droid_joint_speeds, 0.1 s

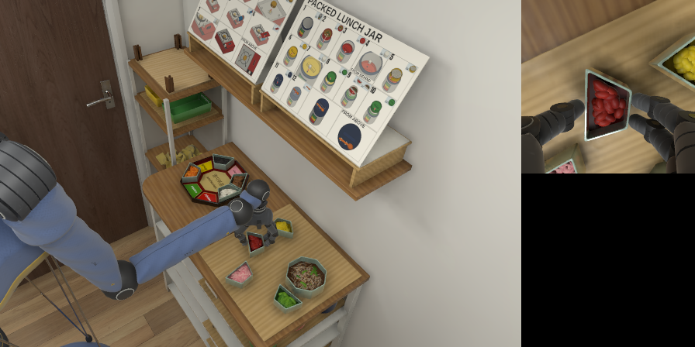R joints 12 1 32 99 -18 -110 38, 658 -509 51, 0 -1 -100, 61 -79 1, 59, tips 0 -43 177, 15 39 178, -15 39 178. Torso joints 932. Base. Camera -258 -966 1369, 65 32 -69, 48 -88 4

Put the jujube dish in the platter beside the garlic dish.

[0.00, 0.00, 0.00, 0.00, 0.00, 0.00, 0.00, 0.73, 0.000, 0.014, -0.009, 0.000, -0.022, -0.010, 0.000, -0.020, -0.010, 0.000, 0.000, 0.000, 0.00]
